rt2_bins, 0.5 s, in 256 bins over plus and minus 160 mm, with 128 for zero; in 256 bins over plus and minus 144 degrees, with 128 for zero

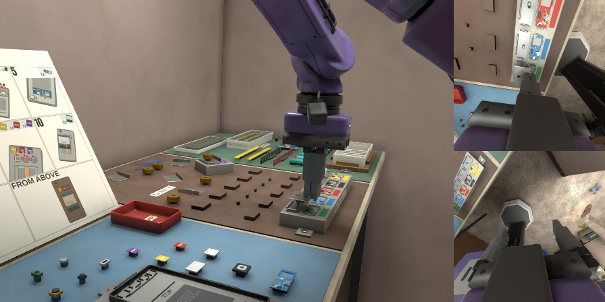R 338 -257 308, 0 0 -100, 0 -100 0, 94. L 385 142 60, 0 -1 -100, -83 -56 1, 0. Base. Camera -70 591 252, 83 -52 -21, -52 -85 3

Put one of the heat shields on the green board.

0 128 128 128 128 128 128 0 128 128 117 128 128 128 255 128 128 128
